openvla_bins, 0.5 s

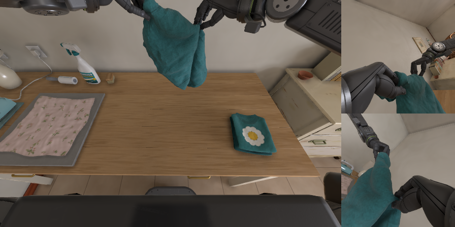R 81 -271 375, -55 16 82, -65 -71 -29, 0, tips 11 30 105, 18 43 106, 2 42 107, -10 38 103, -24 40 92. L -58 -258 310, 66 19 73, -49 85 22, 0, tips 14 -29 106, 18 -42 106, 3 -41 107, -10 -38 102, -23 -39 92. Base. Head 0 54. Camera 1404, 0 -58 -81

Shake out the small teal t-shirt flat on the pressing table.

130 129 129 128 128 128 0 128 128 128 128 128 128 128 128 128 128 128 128 128 128 128 128 127 128 144 105 157 0 128 128 128 128 128 128 128 128 128 128 128 128 128 128 128 128 128 128 128 128
